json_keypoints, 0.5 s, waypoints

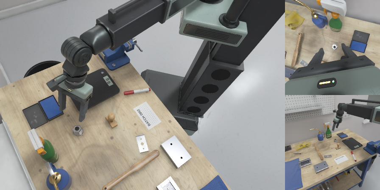R 489 676 194, 10 32 -94, 96 -29 0, 71. Camera 272 966 910, -2 -51 -86, -98 -17 12
{"arm": {"points": [477.5, 637.5, 306.9, 445.6, 688.9, 193.8, 532.7, 662.6, 193.8]}}

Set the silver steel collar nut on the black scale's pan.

{"arm": {"points": [477.0, 636.0, 175.1, 445.6, 689.3, 62.7, 532.7, 663.0, 62.7]}}
